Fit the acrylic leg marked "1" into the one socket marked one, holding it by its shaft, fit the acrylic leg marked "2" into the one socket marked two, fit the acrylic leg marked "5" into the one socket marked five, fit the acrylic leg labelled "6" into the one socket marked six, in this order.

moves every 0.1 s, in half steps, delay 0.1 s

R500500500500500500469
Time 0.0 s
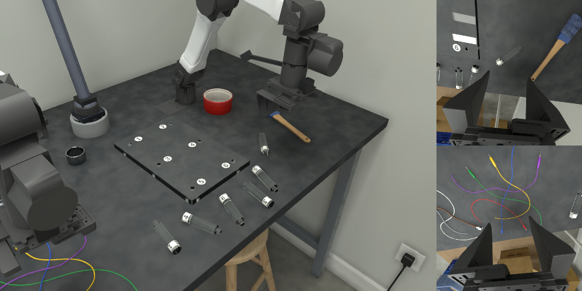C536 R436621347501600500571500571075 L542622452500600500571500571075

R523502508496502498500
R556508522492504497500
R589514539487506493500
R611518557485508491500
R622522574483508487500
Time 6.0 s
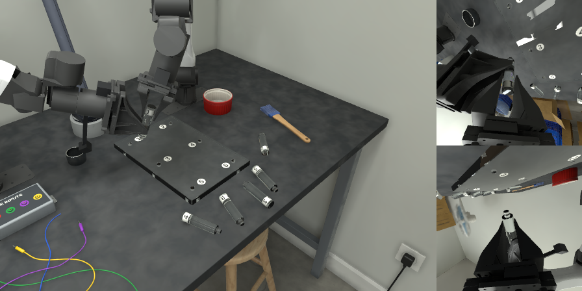C536 R467618431593527524475503597019 L466614429466586462593536499019

hold
hold
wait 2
R502492502502498496525
hold
R502492504
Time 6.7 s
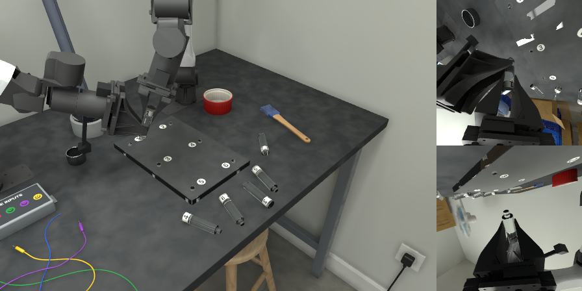C536 R467618431593526524474502597042 L466614429466586462593536499019

R502494502500500498500
R492490495 L499498508502500498500
R473482484500500500500 L496494530503502494500
R455480468502498504500 L476498554505506492500
R447484446504498506500 L444510571505508490500
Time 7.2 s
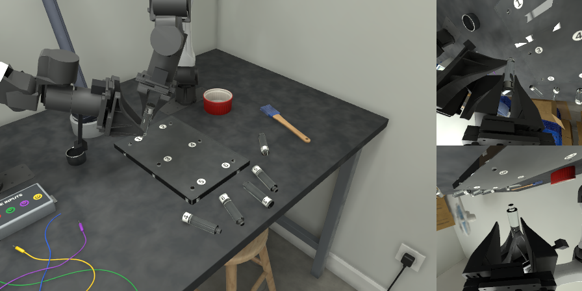C536 R463615429593526525474502597044 L464614434468588464594533498019

R446490434507498507500 L428528574505508490500
R452496434509496509500 L435546567503506492500
R465498439511496507500 L454558550502506494500
R474496450512496505500 L474562530
R483494465 L487550515500502498500
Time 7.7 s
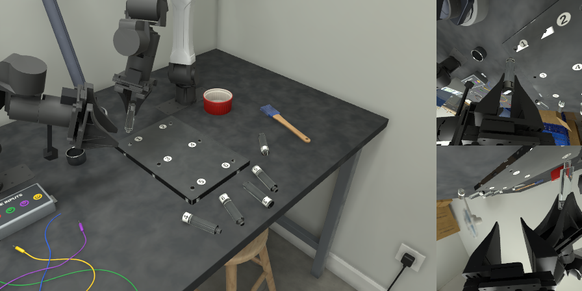C536 R453613414591529529472493596044 L451624448472591468596527494019

R490496481 L495528506
R497500492502500500500
R500500498
hold
L500506498
L500516496
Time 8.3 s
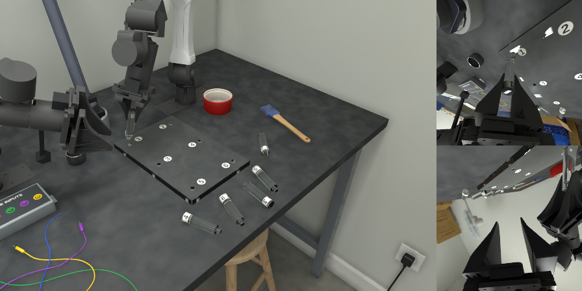C536 R452613412591529530472491595044 L451628448473591469596527493019

L500520494
L502516496
L504510498500500498500
L504506500500500496500
L496504498499500486500
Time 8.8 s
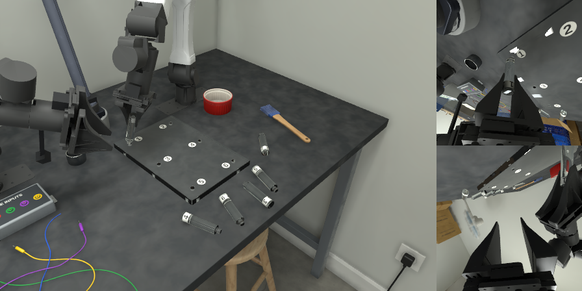C536 R452613412591529530472491595044 L451631448473591468596526494019

L486504499498500470500
L480506502497500462500
L482510499497500468500
L486514501500500480500
L492518503501500490500
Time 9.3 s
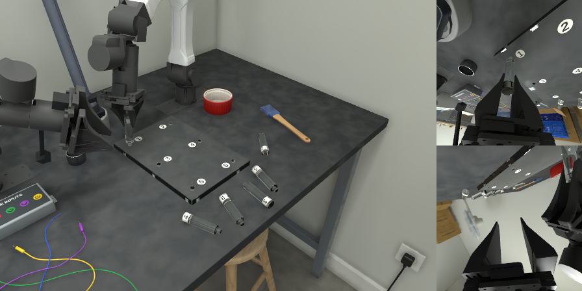C536 R452613412591529530472491595044 L448632448493594467600505493019

L496516502
L498510502502500500500
hold
hold
L500500500500500500500
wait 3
L500502500500500500525
hold
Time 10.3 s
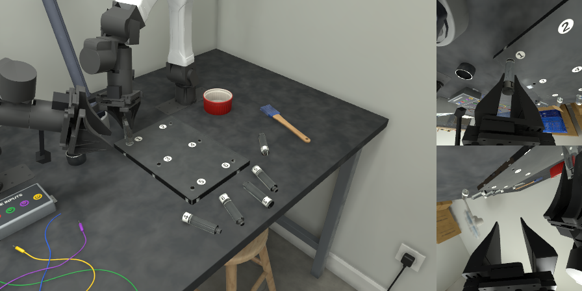C536 R452613412591529530472491595044 L448633448496594467600502493020

hold
hold
L502490500502500500500
L506462496502498500500
L524438496502498500500
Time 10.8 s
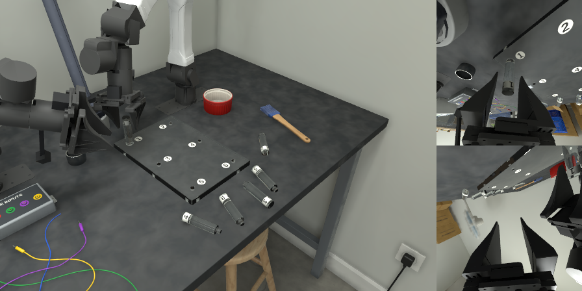C536 R452613412591529530472491595044 L448632448496594467600502493044

L558428499504498500500
L595440508504496498500
L622472518504496498500
L634500523504496498500
L638518519504494500500
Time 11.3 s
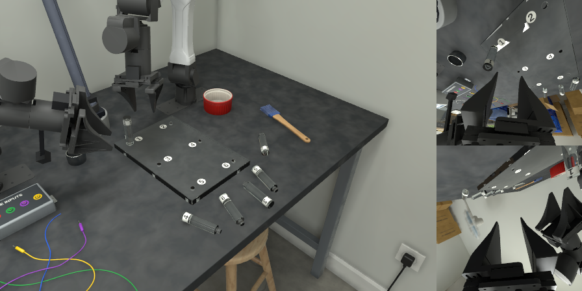C536 R452613412591529530472491595044 L463621449497595469600501496044

L638524513504494500500
L639526507502494500500
L637522503498496500500
L641518503496496500500
L639514505496496500500
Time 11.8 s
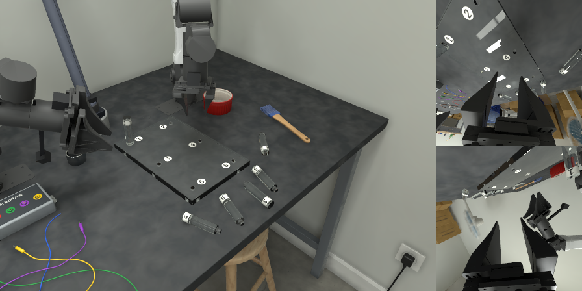C536 R452613412591529530472491595044 L499626451499595470600501500044

L639516511496494498500
L632520517496494498500
L621526526496496496500
L599532528496498496500
L574540526496498498500
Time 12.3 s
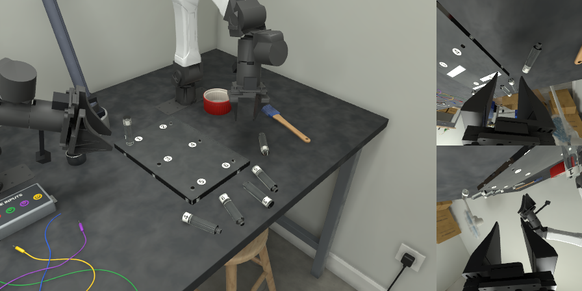C536 R452613412591529530472491595044 L527630453502594467600499504044

L548538520
L525526512500498500500
hold
hold
hold
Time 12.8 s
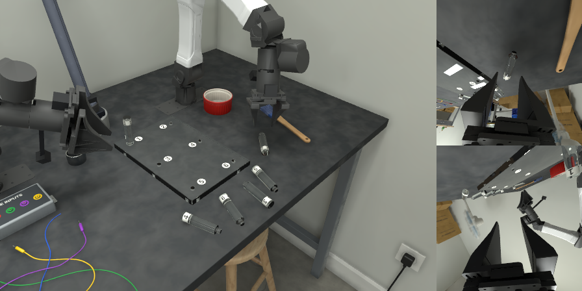C536 R452613412591529530472491595044 L538636457503594465600498505044

L502516500
L504532502498502502500
L502542500
L502544500
L502540500
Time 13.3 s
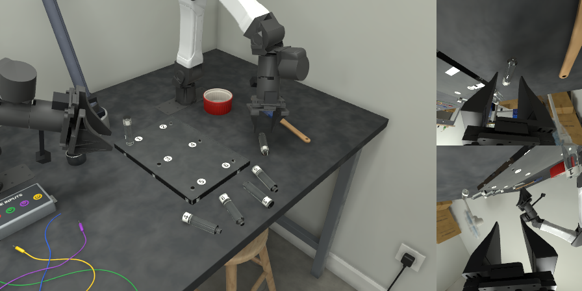C536 R452613412591529530472491595044 L539642457502594465600499505044

L502532498500500500460
L502522498500500500460
L502512498500500500463
hold
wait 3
R517488513500494502500 L489470493494504500500
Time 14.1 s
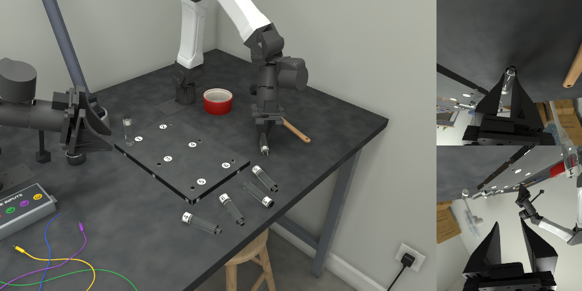C536 R452613412591529530472491595044 L539647457502594465600499504018

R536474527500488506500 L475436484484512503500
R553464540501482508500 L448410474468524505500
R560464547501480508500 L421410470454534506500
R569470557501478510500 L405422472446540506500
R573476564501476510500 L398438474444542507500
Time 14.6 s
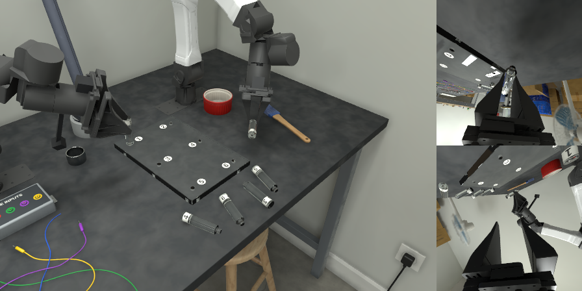C536 R462606419585532541461489591044 L528632453492584446599502488018

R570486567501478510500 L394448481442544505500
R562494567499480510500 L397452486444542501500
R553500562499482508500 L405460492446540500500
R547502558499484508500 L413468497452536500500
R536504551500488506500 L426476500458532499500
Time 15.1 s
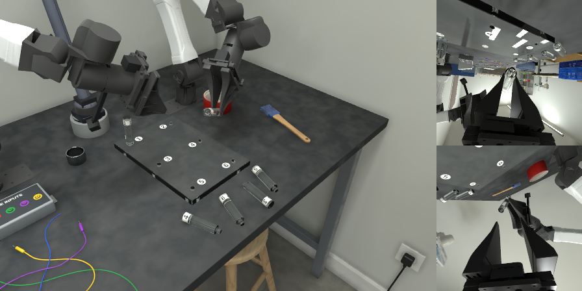C536 R478603436574538555446486583044 L502620450464550421588491454018

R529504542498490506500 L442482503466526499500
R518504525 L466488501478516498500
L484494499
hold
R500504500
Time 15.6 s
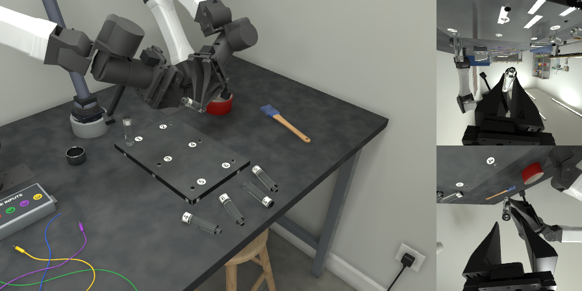C536 R482603441571540559442485580044 L495618450456538419583482446018

hold
R500504500502500500500
R504508498508498495500
R510516497515496491500
R520522504517494489500
R529524516515494489500
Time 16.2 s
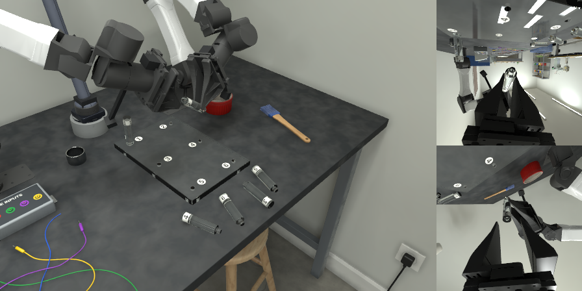C536 R483605441571535561441483579044 L495618450456538419582482446018

R536520529509496493500
R541518533
R535516533502500500500
R528514528500500500460
R518508519500500500460
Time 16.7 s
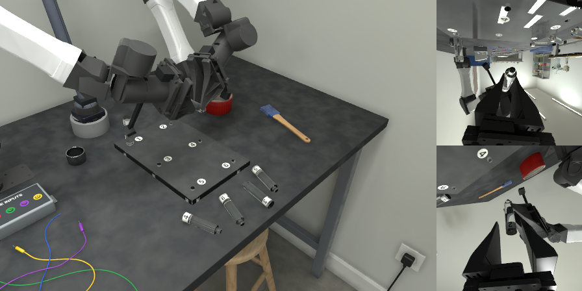C536 R492610447571527565438480576041 L495618450456538419582482446018

R509504509500500500469
hold
hold
L496496498496502502525
hold
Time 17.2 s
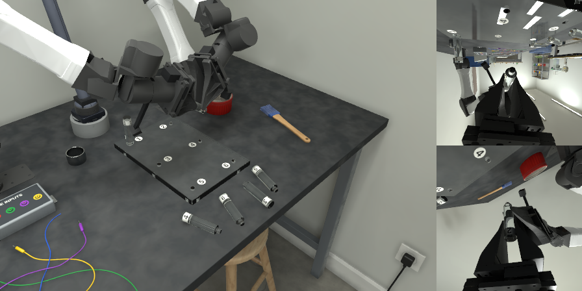C536 R493611449571527565438480576018 L495618450456539419583482447021

hold
hold
R502500504500502500500 L502498502500500500500
R491504513493502513500 L520496520506498498500
R476510530482502528500 L539494539514494495500
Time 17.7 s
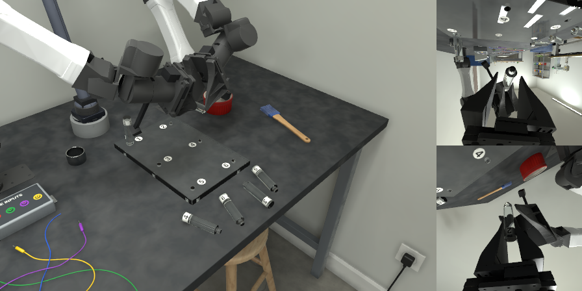C536 R493611449571528565438480576018 L495618450456538419583482447043

R459520568467500541500 L564498543526486494500
R444528603454496546500 L581502534536478493500
R430536606447494540500 L582504515538472493500
R423544589446492532500 L572504500533468491500
R435554560458492522500 L559502489524468494500
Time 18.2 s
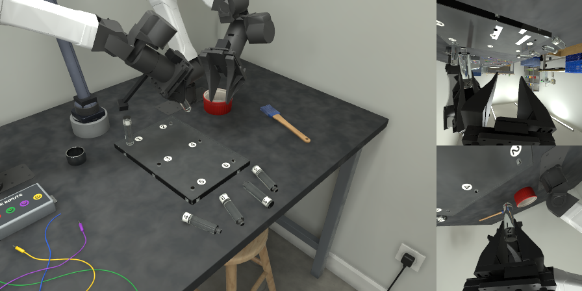C536 R481617468554567550442486581018 L511618457471559424589488457043

R456558532473496512500 L547498484516472495500
R479542514486498505500 L527496488
L511498493502492498500
hold
hold
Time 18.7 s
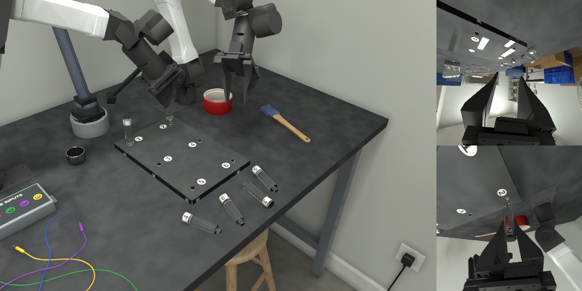C536 R473626474547579540441495580018 L519618455484566427595489470043

R504510504
R506518505
R504516504
R500510500
R500506496500500502500
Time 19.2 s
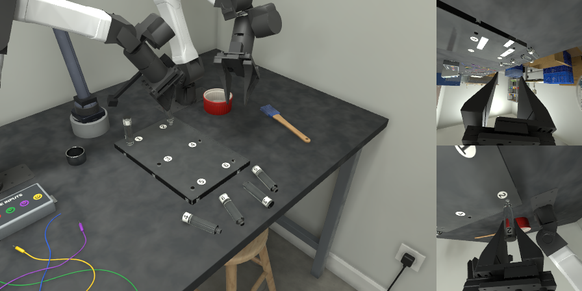C536 R474629475547579540441495580018 L519618455485566427595489470043

R498506496495500506500
R504508504483500515500
R508512505474502526500
R510516505472502526500
R506520503478502520500
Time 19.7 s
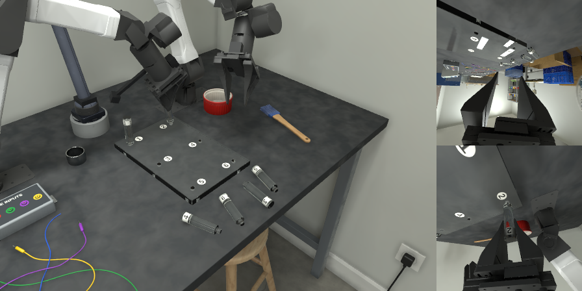C536 R475630476537587532441496581018 L519618455485566427595489470043

R502524500485502511500
R500526496
R500518496
R500510496
R502508496
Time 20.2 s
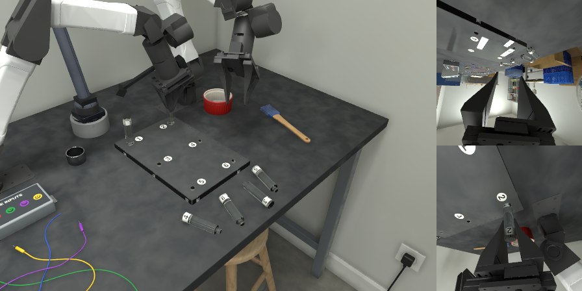C536 R476632477532591526441497581018 L519618455485566427595489470043

R500508496498500502500
hold
hold
R498510498498500502525
hold
R500508496
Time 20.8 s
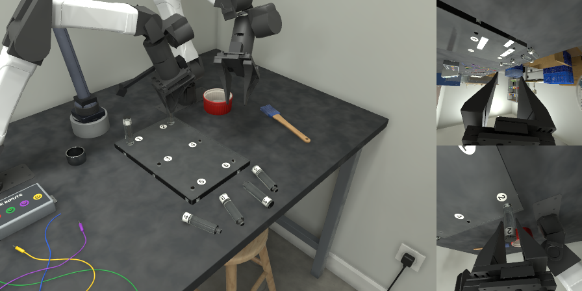C536 R476633477531591526442497581043 L519618455485566427595489470043

R500504498498500500500
R500498498
R499464492
R499426488500502500500
R507404465500508500500
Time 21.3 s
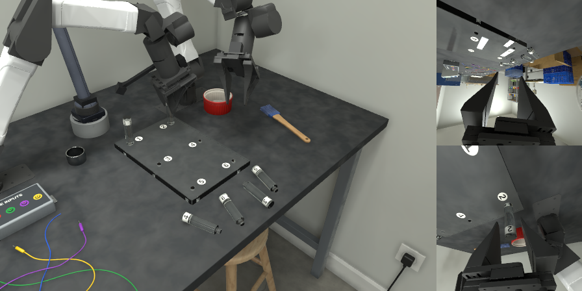C536 R476629476531592525442498581043 L519618455485566427595489470043

R517402438500516500500 L502500500502500500500
R522420402498524500500 L509504493506492502500
R524438372498530500500 L519508484510484505500
R516456356498534502500 L526514474515474507500
R508462355500536502500 L529516467515468507500
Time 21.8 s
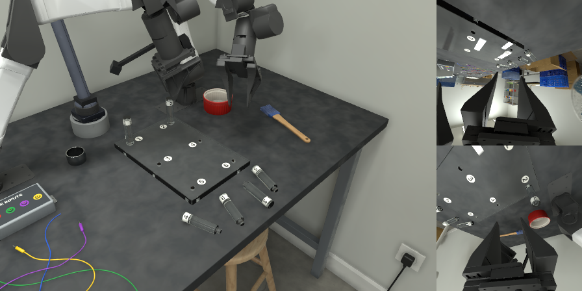C536 R480610453535592518459498591043 L522619452489570429597493478043

R498468352500538502500 L529518460513464507500
R488472352500538502500 L530520453511460509500
R476474349498538502500 L530520447509458509500
R464474352498538500500 L528520444507456507500
R450478358500540502500 L523520440502456506500
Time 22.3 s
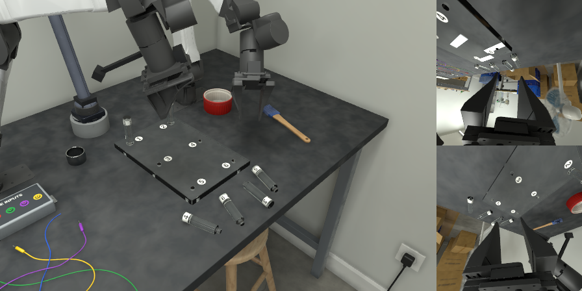C536 R477603418538592506488499599043 L528624441506576435599500510043

R436480361500542502500 L519522436498456506500
R427484366500542502500 L515526437495460506500
R420486374500542502500 L511528441494464504500
R415490389500540502500 L508532447492468505500
R414494405500538502500 L504534455492472505500
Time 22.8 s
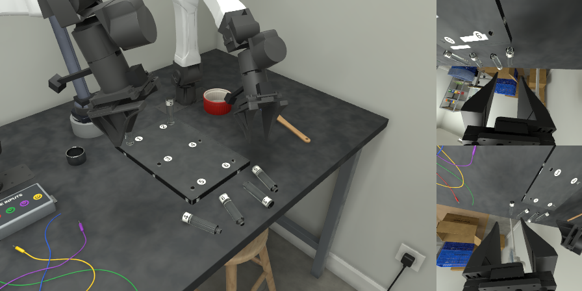C536 R461599387537593492522499598043 L532630427523574437591505541043

R420496424502534500500 L502536470494480502500
R429498440502530500500 L501536482496486502500
R455498464500520500500 L499524492
hold
hold
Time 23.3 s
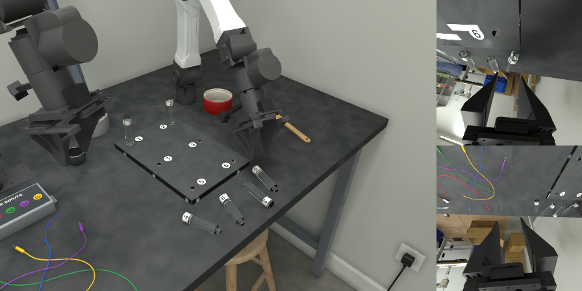C536 R447599375535593485541499591043 L532636423529573438587508549043

L500502498
R498500500 L500504498
L502514498
L506526496500500498500
L505536494
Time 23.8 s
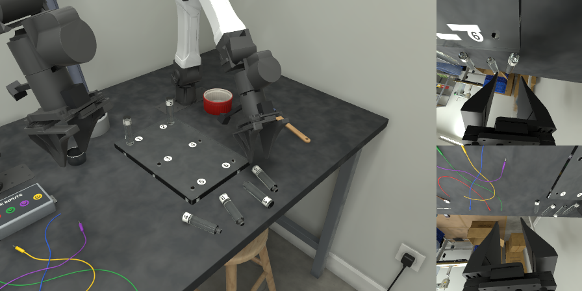C536 R447599374534593485541499591043 L532638422528573438587508549043

L505538494
L503536494
L502528496500500500460
L502518498500500500460
L500510498500500500472
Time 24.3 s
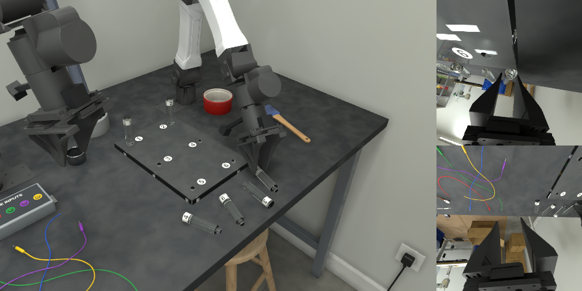C536 R447599374534593485541499591043 L533645421529573438587508549019

hold
hold
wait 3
L492474499503498508500
L483442491501494516500
L464422481501486532500
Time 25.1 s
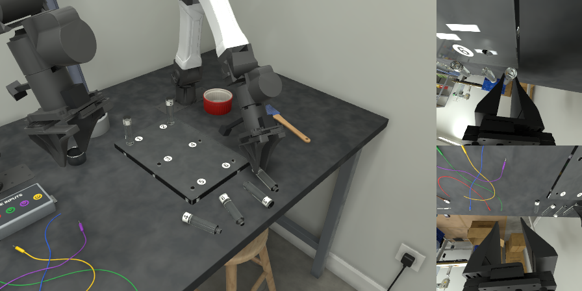C536 R447599374534593485541499591043 L532641420527574438585511551018

L444428476502478548500
L432440475503474558500
L430452480505470560500
L430464482507468560500
L434470483511468559500
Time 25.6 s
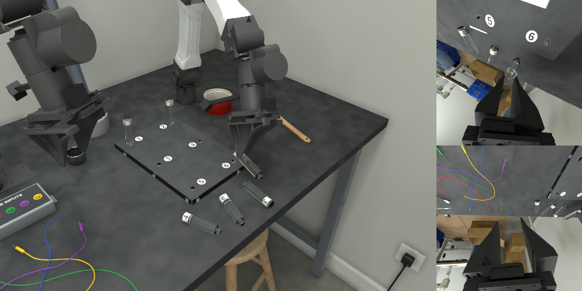C536 R447599374534593485541499591043 L518628415505583444561542568018

L436474483513466559500
L440476483517464557500
L442476483519464555500
L446476482522464552500
L448478482524464552500
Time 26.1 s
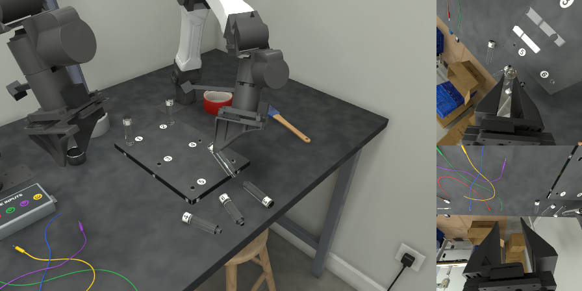C536 R447599374534593485541499591043 L504622411481587454517549586018

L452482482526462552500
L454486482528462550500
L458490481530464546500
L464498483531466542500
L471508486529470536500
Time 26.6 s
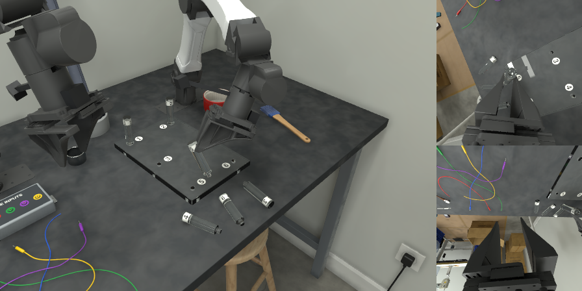C536 R447599374534593485541499591043 L494620407460585466475526593018

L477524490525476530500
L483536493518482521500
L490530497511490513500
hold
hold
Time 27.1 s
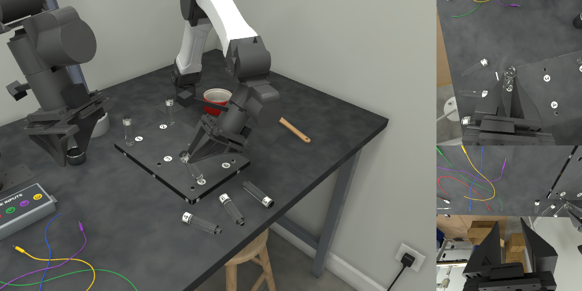C536 R447599374534593485541499591043 L491625406451582471460508591018

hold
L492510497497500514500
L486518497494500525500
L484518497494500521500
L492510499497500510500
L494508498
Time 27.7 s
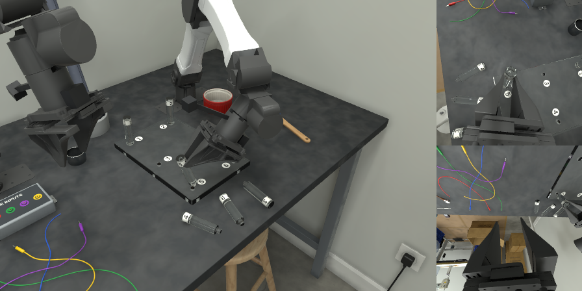C536 R447599374534593485541499591043 L489628406443576469459507591018

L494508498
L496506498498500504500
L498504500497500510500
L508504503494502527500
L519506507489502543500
